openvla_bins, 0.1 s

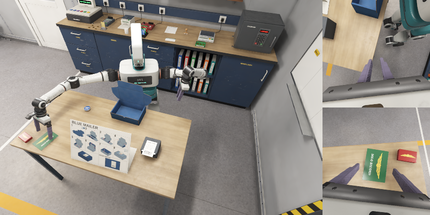R -863 193 1255, -20 85 49, -87 -39 31, 128. L 136 -78 1349, -21 66 72, -11 -75 66, 30. Base. Camera 1952, 3 -67 -75

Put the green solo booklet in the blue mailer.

127 133 130 128 128 129 255 128 128 128 128 128 128 59 128 128 128
